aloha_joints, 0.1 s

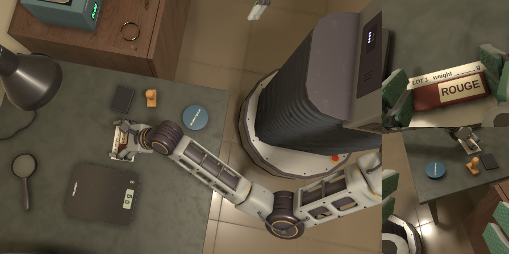R joints 42 41 -25 130 -99 84 10, 474 -62 1024, 26 69 -68, 85 -50 -19, 112. L joints 30 34 -28 92 -162 63 33, 753 310 769, 73 7 -68, 9 -100 -1, 89. Torso joints 233. Camera 501 383 1725, 3 -16 -99, -98 -19 0
[0.521, 0.587, -0.493, 1.598, -2.829, 1.097, 0.582, 0.80, 0.733, 0.720, -0.440, 2.266, -1.725, 1.471, 0.169, 1.00, 0.233]

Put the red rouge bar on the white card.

[0.519, 0.588, -0.492, 1.596, -2.828, 1.094, 0.581, 0.97, 0.733, 0.720, -0.441, 2.265, -1.725, 1.471, 0.168, 1.00, 0.233]
